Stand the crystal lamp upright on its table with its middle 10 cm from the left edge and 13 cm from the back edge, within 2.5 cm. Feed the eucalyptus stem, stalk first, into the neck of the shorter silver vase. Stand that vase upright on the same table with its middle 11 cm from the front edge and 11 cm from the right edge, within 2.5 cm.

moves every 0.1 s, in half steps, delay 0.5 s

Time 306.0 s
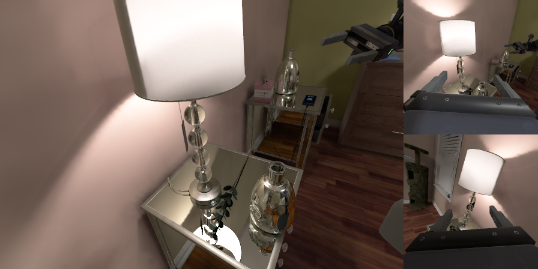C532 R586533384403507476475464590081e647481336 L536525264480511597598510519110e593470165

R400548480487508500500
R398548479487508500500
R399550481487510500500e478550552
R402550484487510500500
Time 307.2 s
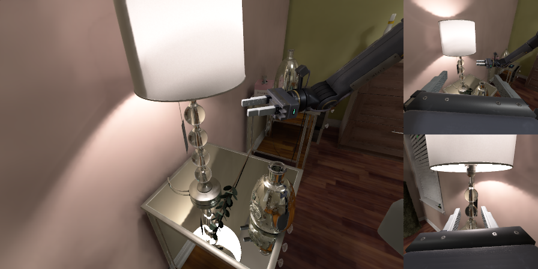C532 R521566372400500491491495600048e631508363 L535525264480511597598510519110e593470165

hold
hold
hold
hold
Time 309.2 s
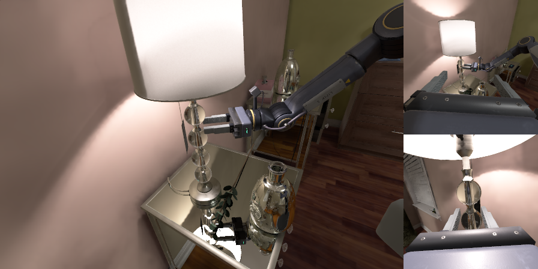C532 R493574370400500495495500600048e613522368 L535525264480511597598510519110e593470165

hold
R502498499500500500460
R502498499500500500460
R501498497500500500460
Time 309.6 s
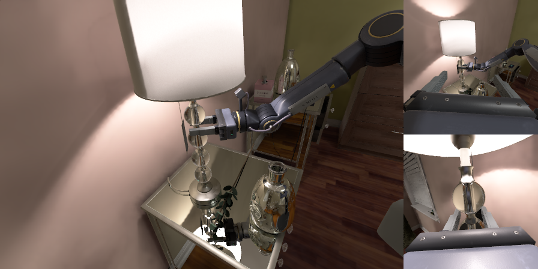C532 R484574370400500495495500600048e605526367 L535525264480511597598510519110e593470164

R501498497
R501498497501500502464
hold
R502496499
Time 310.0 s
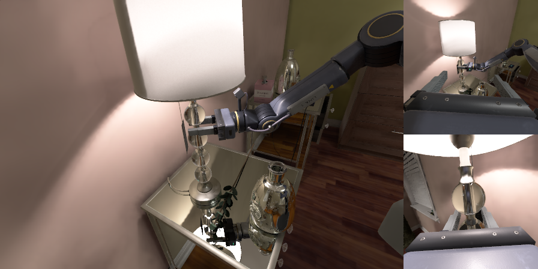C532 R484573370400500495495500600048e605526367 L535525264480511597598510519110e593471164

R499492498
R499484498
R497472497
R494460496
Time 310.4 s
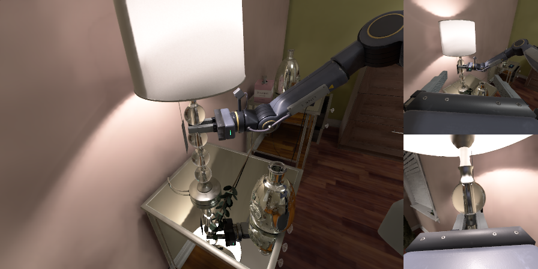C532 R483574370400501495495500600020e605526367 L535525264480511597598510519110e593470164

R495454494
R498456492501500506500
R499466494
L501498497
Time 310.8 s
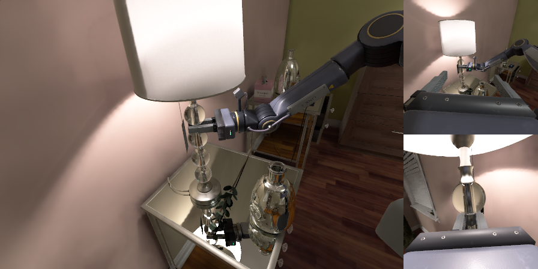C532 R483574370400501495495500600020e605526367 L535525264480511597598510519110e593471164

hold
hold
hold
hold
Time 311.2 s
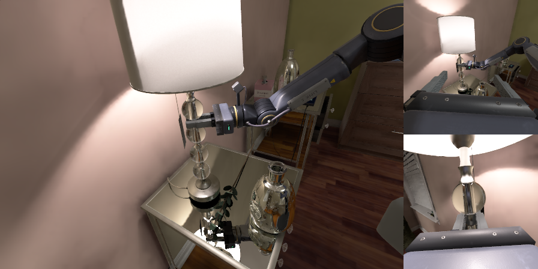C532 R482568369400500496496500600020e605523366 L535525264480511597598510519110e593471164

R502484495
R501482493
hold
R500486496500498504500
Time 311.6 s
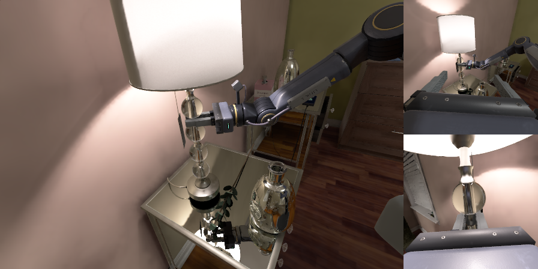C532 R482568370400500496496500600020e605522366 L535525264480511597598510519110e593471164

hold
hold
R502486495500500500500
hold
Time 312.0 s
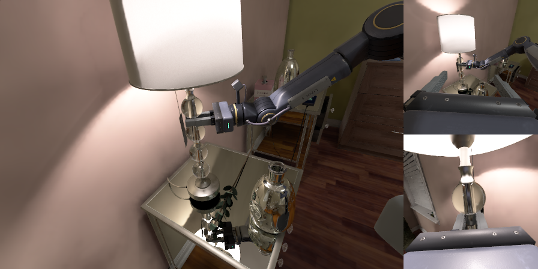C532 R482567369400501496496500600020e605522366 L535525264480511597598510519110e593471164

hold
R503486497500500504500
hold
hold
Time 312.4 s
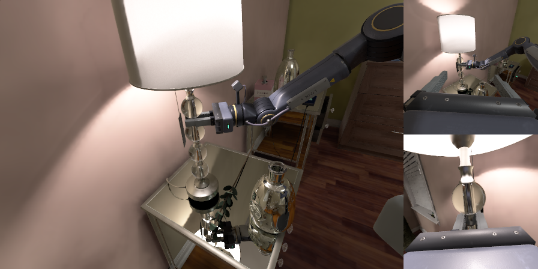C532 R482567369400500495495500600020e605523366 L535525264480511597598510519110e593471164

R499486494
R494486492
R488486488
R476486482
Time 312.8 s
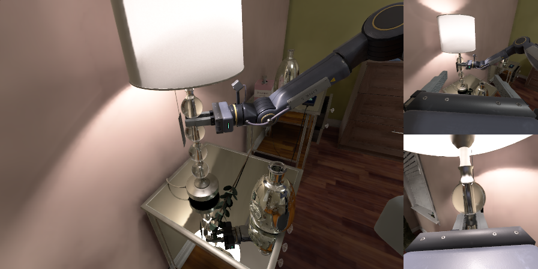C532 R482567369400499495495500600020e605522366 L535525264480511597598510519110e593471164

R465486477
R454488473
R452492472
R460498475
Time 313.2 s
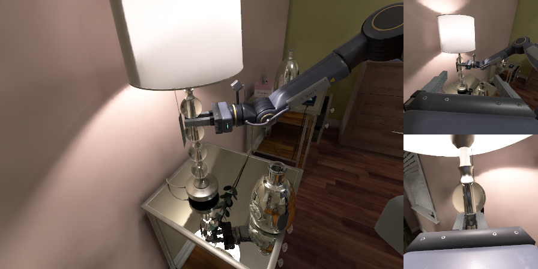C532 R481567369400500495495500600020e605522366 L535525264480511597598510519110e593471164

R471504480
R486512489500500500500
R497514493
R503512497
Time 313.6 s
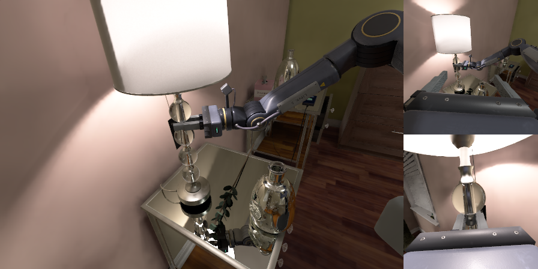C532 R471568364400499495495500600020e597526364 L535525264480511597598510519110e593471164

R502506499500500500500
R504504498
R503512497500500500535
hold
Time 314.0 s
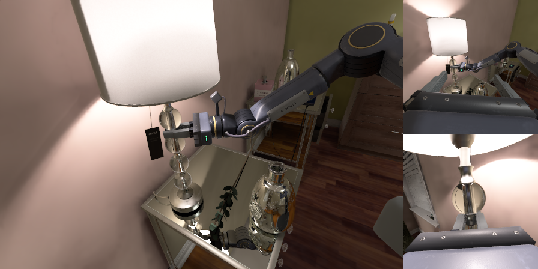C532 R467573362400499495495500600020e592531363 L535525264480511597598510519110e593471164

R504512498500500500500
hold
hold
hold
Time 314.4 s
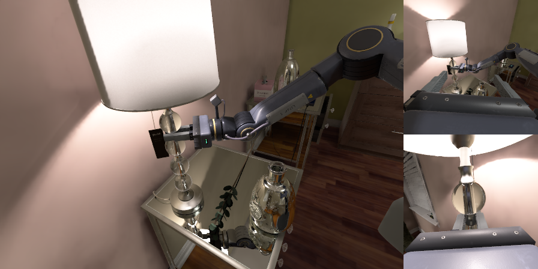C532 R467573362400500495495500600020e592531363 L535525264480511597598510519110e593470164

hold
hold
hold
hold
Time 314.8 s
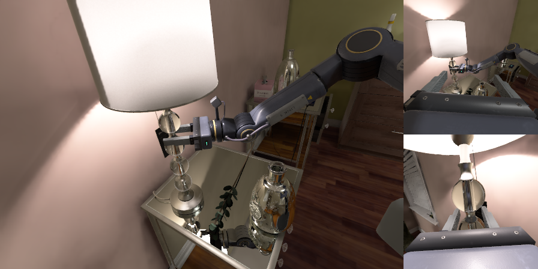C532 R467575362400500495495500600055e591532363 L535525264480511597598510519110e593470164

hold
R502502499
hold
hold
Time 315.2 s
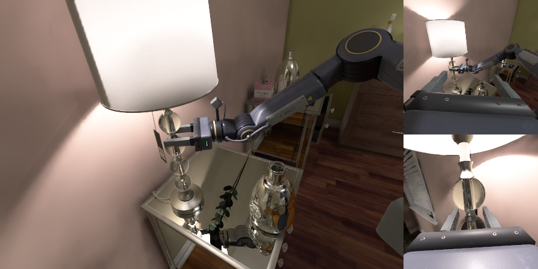C532 R467575362400500495495500600055e591533363 L535525264480511597598510519110e593470164

hold
hold
hold
hold
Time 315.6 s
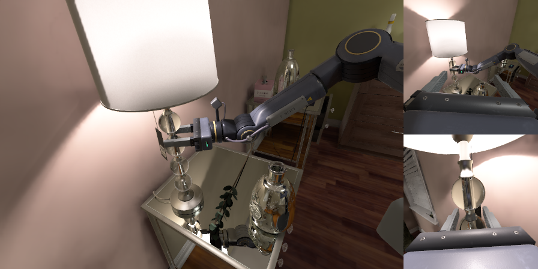C532 R467576362400500495495500600055e591533363 L535525264480511597598510519110e593470164

R513494499
R529492500
R552488502e542482516
R569486501501498497500
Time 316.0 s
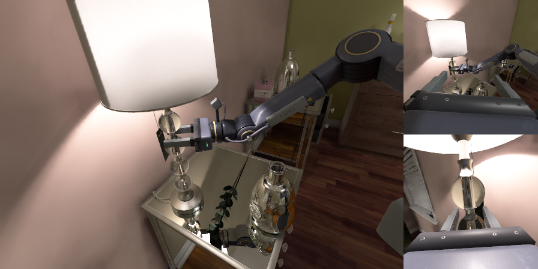C532 R467576362400500495495500600055e591533363 L535525264480511597598510519110e593470164

R580488502506496493500
R580494502510494489500
R571506505517490484500
R562516506520486477466
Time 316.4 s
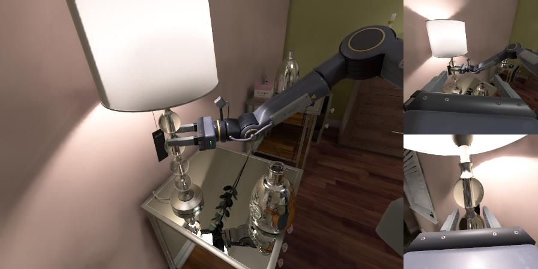C532 R473575362400500495495500600055e596531365 L535525264480511597598510519110e593470164

R553524509523484474500
R549528510525484473500
R545532512524486471500
R544534515524486471500
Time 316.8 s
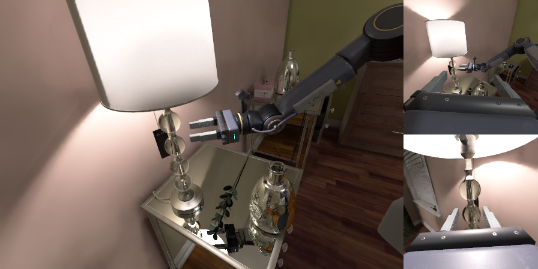C532 R487574363401506492492495600055e606523366 L535525264480511597598510519110e593470165

R539536517525486473500
R538540520527486472500
R535544519526486470500
R531544519524486471500
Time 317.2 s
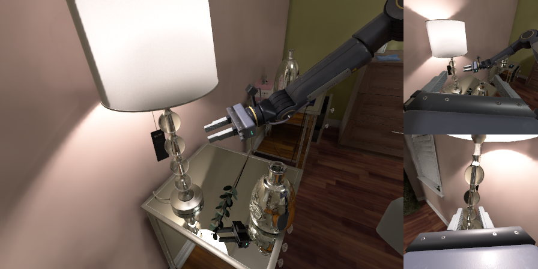C532 R499580366406530484477480595022e611510362 L535525264480511597598510519110e593470165

R529548520525486473500
R527550521527486472500
R527552521526488470500
R524552520525488473500
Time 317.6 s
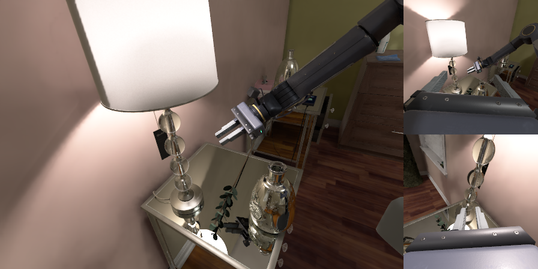C532 R506588369415549482464470588021e609505359 L535525264480511597598510519110e593470165

R523556520527488472500
R520556519527488472500
R519558518527488472500
R518558516525488473500
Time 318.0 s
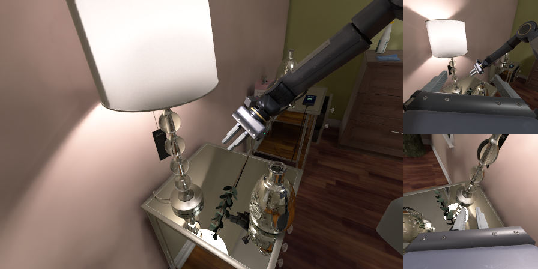C532 R512598374428568485449463578021e602503355 L535525264480511597598510519110e593470165

R518560516525488473500
R518560511526488470500
R516556510525490473500
R512548508520490477500
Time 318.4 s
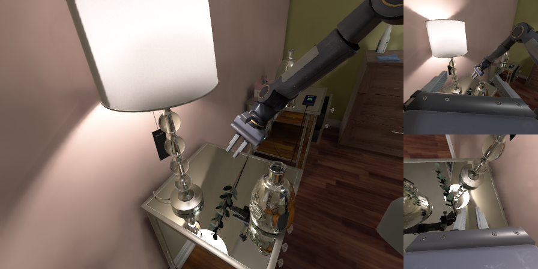C532 R517611379445583494435461565021e593504351 L535525264480511597598510519110e593470165

R510534507515494484500
R506520504511496490500
R504508500
hold
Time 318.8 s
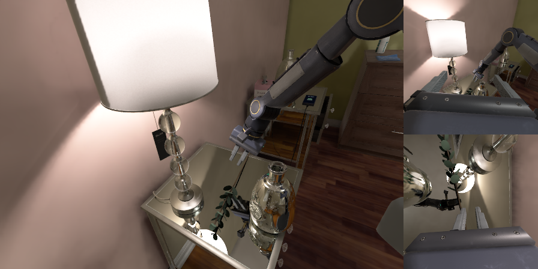C532 R520624382463593506422466552021e580508345 L535525264480511597598510519110e593470164

hold
hold
R502510499
R502524499
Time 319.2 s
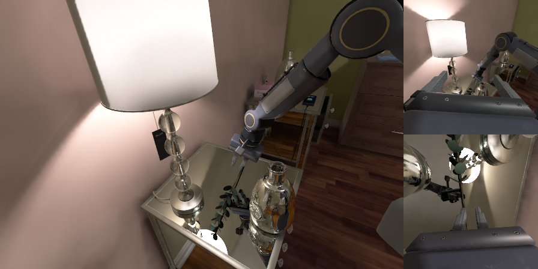C532 R522631383473595514416469544021e571513339 L535525264480511597598510519110e593470164

R502542499
R502554499
R504554498
R504544498
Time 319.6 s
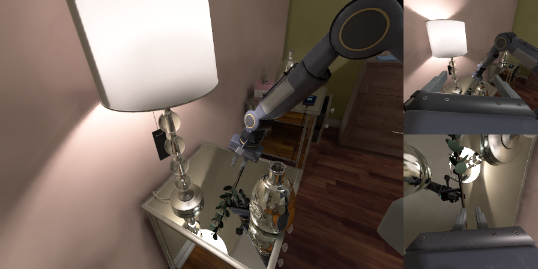C532 R522631383473595514416469545021e570514339 L535525264480511597598510519110e593470164

R501526497
R500512500
R500502500
hold
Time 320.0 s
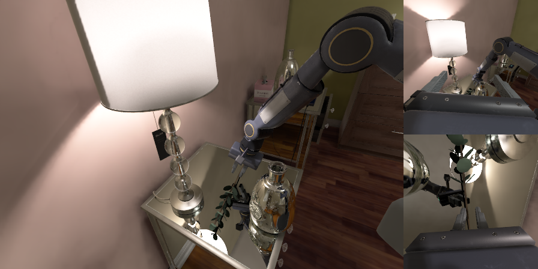C532 R522641383473595514416469545021e569520341 L535525264480511597598510519110e593470164

R500502500500498500497 L502500499
hold
hold
R500500500501500502497
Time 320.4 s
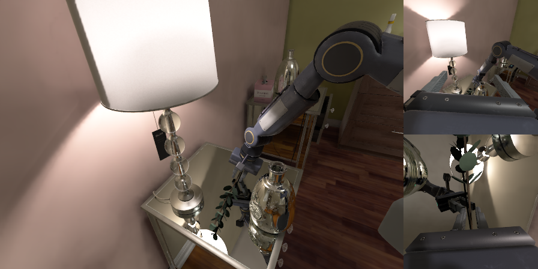C532 R522646383473595514416469545021e568525343 L535525264480511597598510519110e593470164

hold
R500500500500500500497
hold
R502498499500500500497
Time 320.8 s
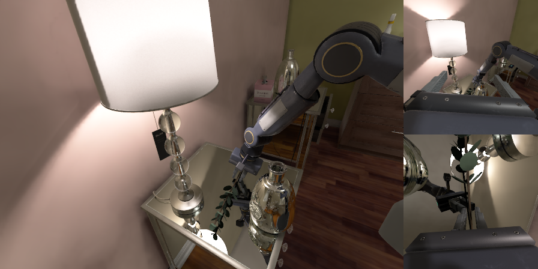C532 R522646383473595514416470544018e568525343 L535525264480511597598510519110e593470165

hold
R502498499501500502497
hold
R502498499500500500497
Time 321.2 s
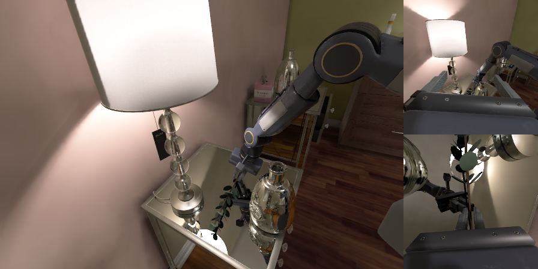C532 R522646383473595514416470544012e568525343 L535525264480511597598510519110e593470165

hold
R499498498
R499496498500500500507
R501484497
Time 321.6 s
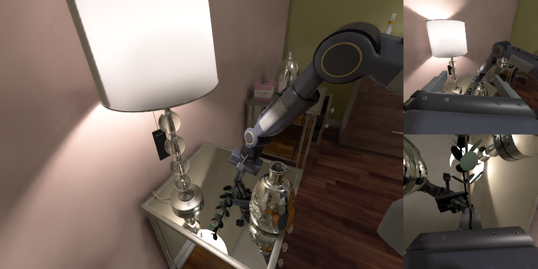C532 R522646383472595514416469544004e568525343 L535525264480511597598510519110e593470164

R502468499
R502446499
R502432499
R501438497
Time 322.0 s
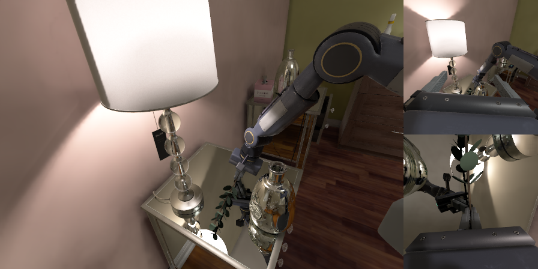C532 R522646383473595514416469544003e568525343 L535525264480511597598510519110e593470164

R501458497
R502478499
hold
R502498499
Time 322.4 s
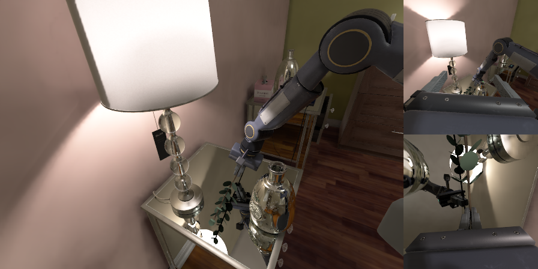C532 R522638383472595514416469544003e569520341 L535525264480511597598510519110e593470164

hold
R501496497
R504486494497502503500
R507470490493504510500
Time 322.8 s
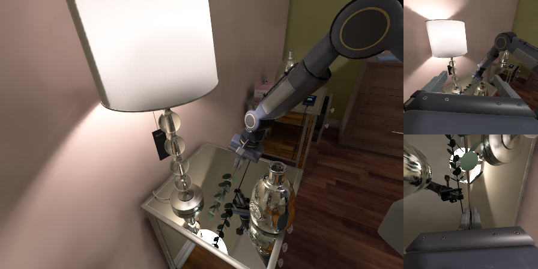C532 R522631383473595514416469544003e571513339 L535525264480511597598510519110e593470164

R513444485488506517500
R518420476482508524500
R520402471480510529500
R521392470479510530500
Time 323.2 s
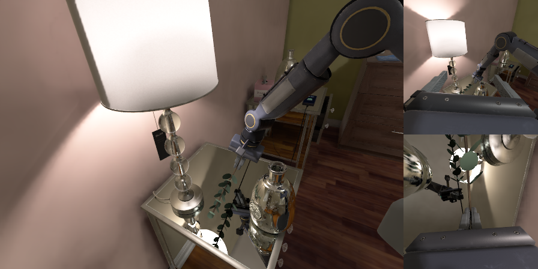C532 R522630383472595514416469544003e571513339 L535525264480511597598510519110e593470164

R523388469479510532500
R523386469481512531500
R523388469483514530500
R522384468481514531500
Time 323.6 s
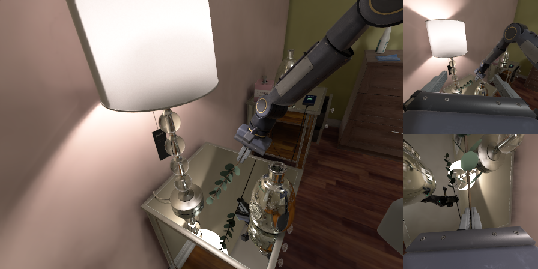C532 R525617379460591507423463552003e582503343 L536525264480511597598510519110e593470164

R524386467481514531500
R523388469483516530500
R522390468482516528500
R522388468481516531500
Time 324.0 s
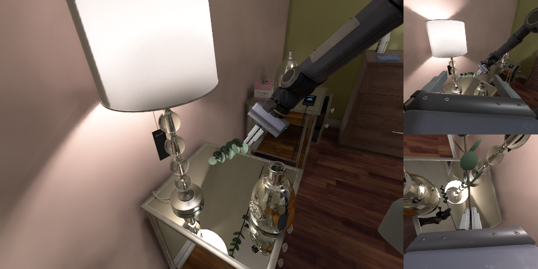C532 R530594373441581499438455564003e605490344 L536525264480511597598510519110e593470165

R520394467481518531500
R520396467481520531500
R517406466480518529500
R515412466479518527500
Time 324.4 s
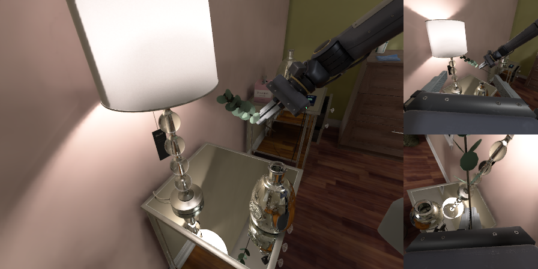C532 R534570366424565498457452576003e624479336 L535525264480511597598510519110e593470165

R514418467479520527500
R513424465479520527500
R510434465478518528500
R506442464477518526500
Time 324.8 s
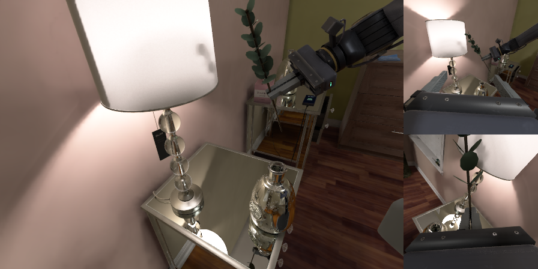C532 R539547359412547501478456587003e636471321 L535525264480511597598510519110e592470165

R502454466477520526500
R499462465476520524500
R497474466477518522500
R496484469479514521500
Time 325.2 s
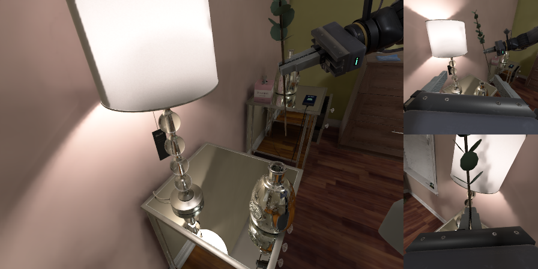C532 R541531352405529509499468595003e644468307 L536525264480511597598510519110e592470165

R496492478483512516500
R497496488489508510500
R499498494
R501498497499500503500
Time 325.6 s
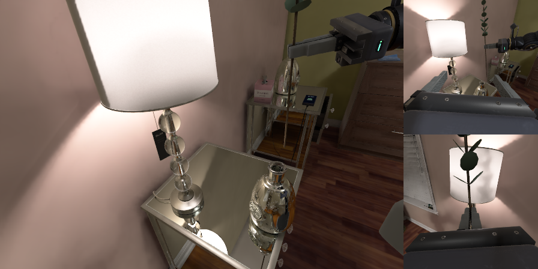C532 R541522345403514519517487598003e650468298 L536525264480511597598510519110e593470165

hold
hold
hold
hold
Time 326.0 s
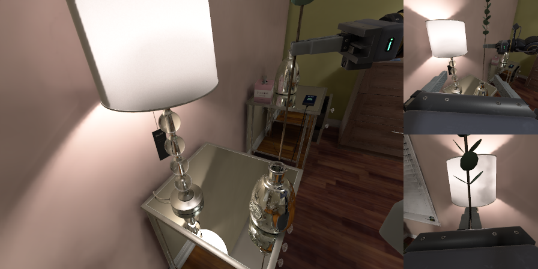C532 R540520341403506525525500597003e651468296 L536525264480511597598510519110e593470165

R502504499
R502510499
R502522499
R502534499
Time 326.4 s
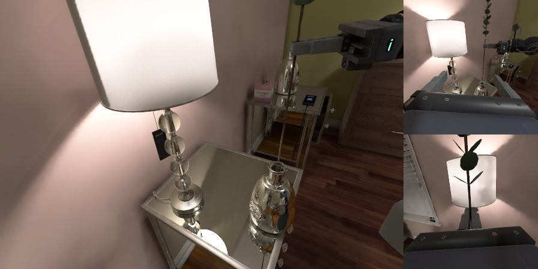C532 R540520341403506525525500597003e651468297 L536525264480511597598510519110e593470165

R502552499501500502500
R504566498
R506582499501500502500
R508592498502500504500
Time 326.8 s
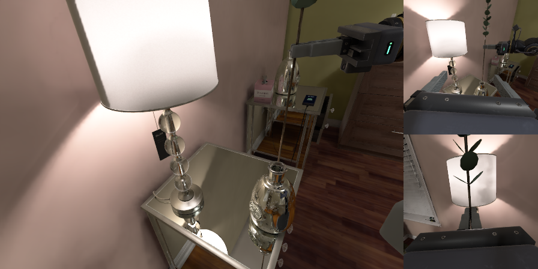C532 R540522341403506525525500597003e650468297 L536525263480511597598510519110e593470165

R508600498
R508600498501500502500
R507602497501500502500e424600641
R507596497502500504500e433616628
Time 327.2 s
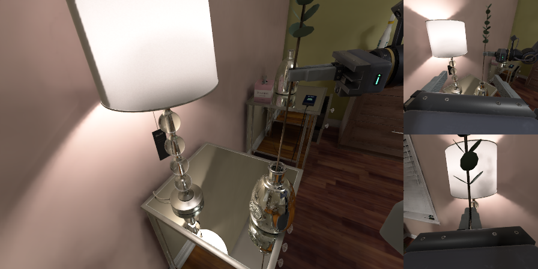C532 R541534340403505525525499597003e643468308 L536525263480511597598510519110e593470165

R507590497500500504500
R506578495
R505560497
R505542497501500502500
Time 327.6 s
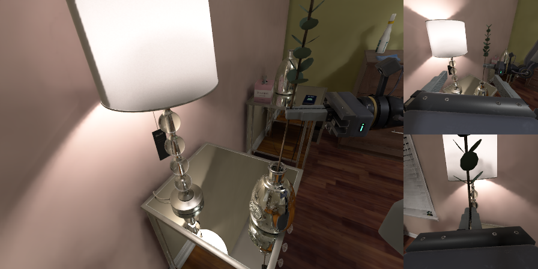C532 R542555340403503525525499597003e627479336 L535525264480511597598510519110e593470165

R504526498
R503514497500500500540
R501504497500500500540
R502498499500500500540
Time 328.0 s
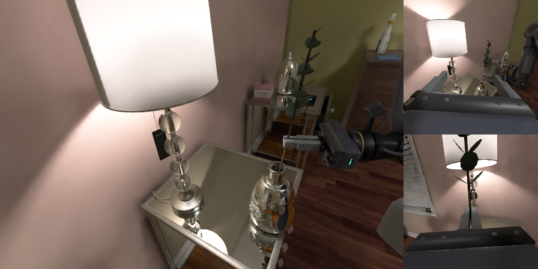C532 R544574340403500525525499597003e615502358 L535525264480511597598510519110e593470165

R502498499500500500540
R502498499500500500540
R502498499500500500540
R502498499500500500540
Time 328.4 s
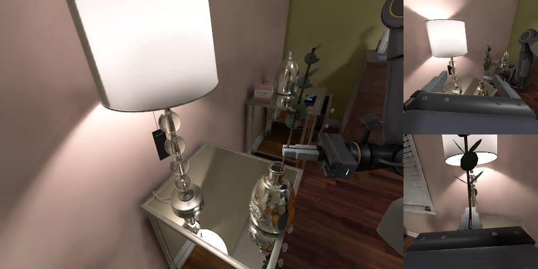C532 R544579340403500525525499597003e612512363 L535525264480511597598510519110e593470165

R501498497500500500527
hold
hold
hold
